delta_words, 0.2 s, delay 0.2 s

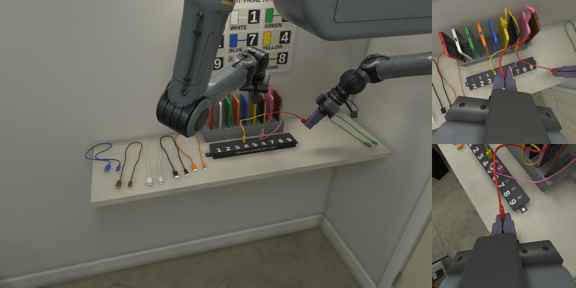R 354 614 1055, -58 81 1, 16 11 98, 7. L 141 507 1050, 11 84 53, 98 0 -21, 6. Base. Camera 1514, 1 56 83, 100 -1 0

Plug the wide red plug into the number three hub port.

R left 51 up 26 away 3 tipaway 2 ccw 7 tipleft 15 close 7 L left 91 up 7 away 4 tipaway 2 ccw 15 tipright 1 close 6
